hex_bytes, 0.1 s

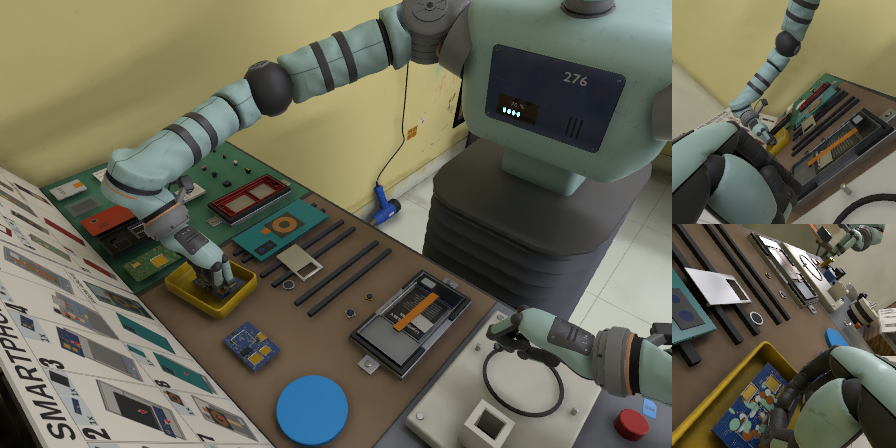R -187 521 465, 2 100 -2, 84 -3 -54, 0, tips 15 31 91, 15 47 92, 5 38 53. L 206 456 310, -34 90 29, 75 44 -49, 0, tips 18 -37 67, 15 -40 105, 5 -37 62. Base. Camera 537, 0 64 77, 100 -1 0

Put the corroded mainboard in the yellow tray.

7EF7FF828800800800FFF800800800800800800800800800800800800800800800FFF800800800800800800800800800800800800
